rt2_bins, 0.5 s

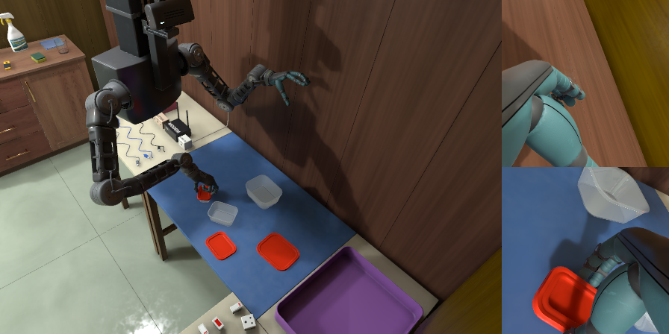R 327 -35 47, 0 -7 -100, 85 53 -4, 61, tips 15 6 124, 23 82 125, 6 81 126, -10 40 64. L 590 242 557, 88 -28 -38, -43 -10 -90, 96, tips 15 12 123, 21 -106 124, 4 -106 125, -13 -107 122. Base. Camera 1040 -880 1312, -35 62 -70, 84 54 6

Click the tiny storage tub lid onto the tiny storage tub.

0 128 128 130 128 128 128 73 128 122 128 128 132 128 128 132 128 128 128 128 128 128 128 128 128 128 0 128 128 128 128 128 128 128 128 128 128 128 128 128 128 128
